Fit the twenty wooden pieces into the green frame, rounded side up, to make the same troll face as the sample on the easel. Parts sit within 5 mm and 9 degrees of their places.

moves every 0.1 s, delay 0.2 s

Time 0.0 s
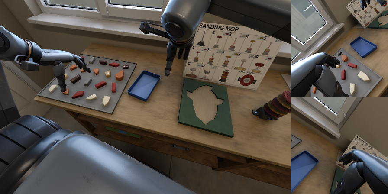C554 R526570343500600500543501590096t517487622i529606624m506607625r482607621e593525275 L433578332500600499456499410096t517513622i529394623m506393625r482393621e399601267 E526554

hold
E492498
E470494
E439488
E406481
E378476
E360472
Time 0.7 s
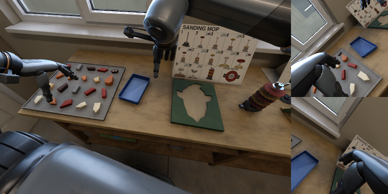C551 R502570346500600499524501597096t517487622i529606624m506607625r482607621e582526293 L414579315500600499475499403096t517513622i529394623m506393625r482393621e394601245 E513551

E353470
E359471
E376475
E403481
E438488
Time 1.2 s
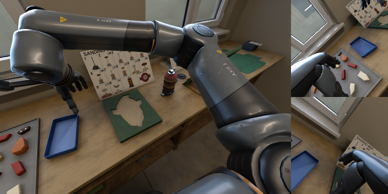C542 R424573315500600499451501587096t517487622i529606624m506607625r482607621e518529331 L380582232501600500548499412096t517513622i529394623m506393625r482393621e414604168 E470542

hold
hold
hold
hold
hold
